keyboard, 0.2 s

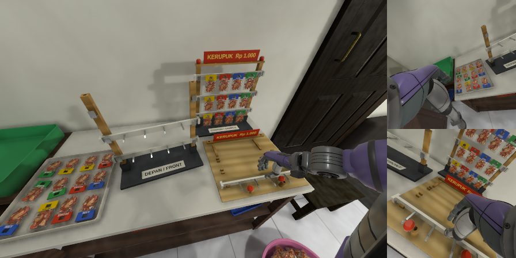R 296 484 298, -12 99 -4, -27 1 96, 20, tips 15 29 125, 21 64 126, 4 64 125, -13 65 121. L -426 135 -51, 0 100 0, 53 0 -85, 96, tips 15 12 123, 21 -106 124, 4 -106 125, -13 -107 122. Base. Head -32 40. Camera 1275, 0 64 77, 100 0 0

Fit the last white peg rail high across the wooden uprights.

R> a1 f8 w1 e2 x1
